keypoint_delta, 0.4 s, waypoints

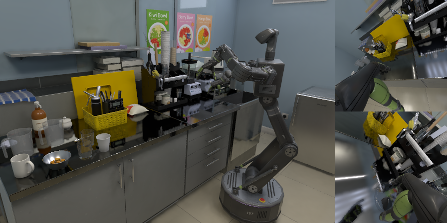R 442 558 2102, -9 99 10, -99 -10 10, 58, tips 15 -3 124, 15 97 126, 6 44 66, -10 41 59, -22 40 54. L 279 316 1600, 0 100 0, 95 0 -31, 96, tips 15 12 123, 21 -106 124, 4 -106 125, -13 -107 122, -28 -104 102. Base. Camera 707, 1 33 94, 100 -2 0

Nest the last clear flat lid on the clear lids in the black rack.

R432373542440502508473482503t500507501i500494501m500500500r500500500l500500500 L500500500 B500500500
